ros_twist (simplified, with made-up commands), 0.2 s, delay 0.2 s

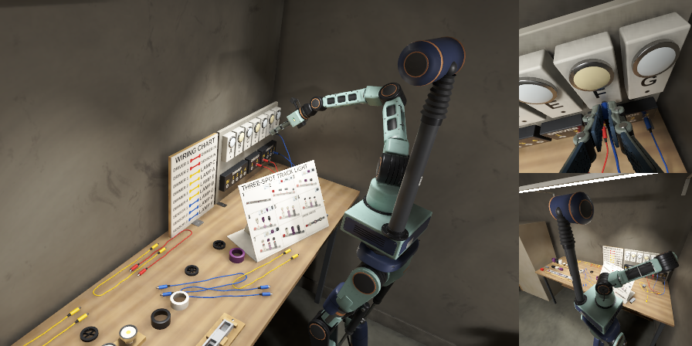R 732 -205 251, 70 18 -69, 24 -97 -1, 11. Base. Camera -421 1308 1036, 55 -68 -48, -74 -67 10

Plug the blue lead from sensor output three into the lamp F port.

twist: {linear: {x: 0.011, y: 0.002, z: 0.003}, angular: {x: 0.00, y: 0.00, z: 0.00}}
gripper: {position: 0.000}
cmd_vel: {linear: {x: 0.000, y: 0.000}, angular: {z: 0.00}}
